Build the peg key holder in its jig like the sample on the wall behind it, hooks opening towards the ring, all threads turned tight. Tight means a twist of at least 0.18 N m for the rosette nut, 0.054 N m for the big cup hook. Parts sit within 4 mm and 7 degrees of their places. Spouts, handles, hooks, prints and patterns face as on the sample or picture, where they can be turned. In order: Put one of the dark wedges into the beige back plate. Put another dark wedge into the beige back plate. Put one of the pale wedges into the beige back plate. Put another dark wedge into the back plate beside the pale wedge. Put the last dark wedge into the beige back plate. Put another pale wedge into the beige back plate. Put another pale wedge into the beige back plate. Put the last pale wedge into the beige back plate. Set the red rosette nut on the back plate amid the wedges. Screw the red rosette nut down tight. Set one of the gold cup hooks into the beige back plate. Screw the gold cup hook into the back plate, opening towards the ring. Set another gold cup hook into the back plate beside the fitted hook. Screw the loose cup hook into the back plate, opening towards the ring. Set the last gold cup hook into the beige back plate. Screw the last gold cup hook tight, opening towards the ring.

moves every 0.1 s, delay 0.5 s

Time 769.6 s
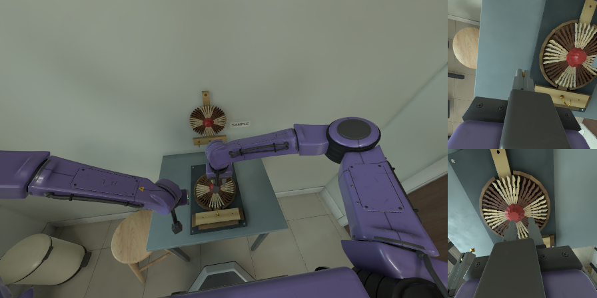C547 R497642339498599510599501510026e575558315 L460642314493593535599501517003e400537277

R502508547506498500500 L513509493
R501508530
R500507516
hold
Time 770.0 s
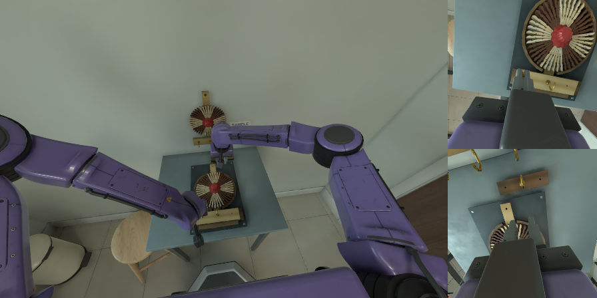C547 R499642368497598519599501512026e571564317 L476645306493593535599501517003e416536287

hold
R500501501
hold
hold
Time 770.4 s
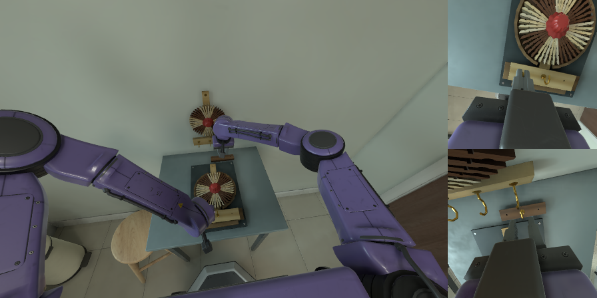C547 R500644383497597524599500514026e565570318 L481647304494593535599500517003e424538290

hold
hold
L499502501
L499503502
L499505502
